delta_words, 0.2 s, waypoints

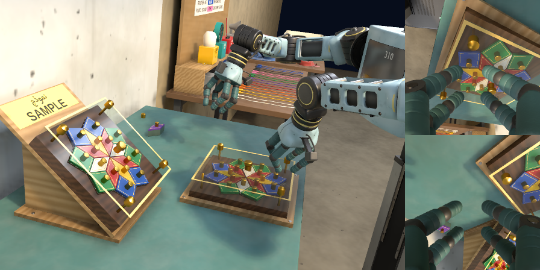R 73 349 1167, -35 90 -24, 57 0 -82, 21, tips 19 -19 131, 19 18 131, -19 19 131, -19 -19 131. L 236 383 878, -7 91 42, -99 0 -17, 22, tips 19 19 131, 19 -19 131, -19 -18 131, -19 18 131. Base. Camera 522, 4 36 93, 99 -10 0

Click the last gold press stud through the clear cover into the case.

R right 2 up 1 near 1 tipaway 0 close 1t500500500i500500500m500500500r500500500 L right 2 near 1 tipaway 0t500500500i500500500m500500500r500501500 B520492525
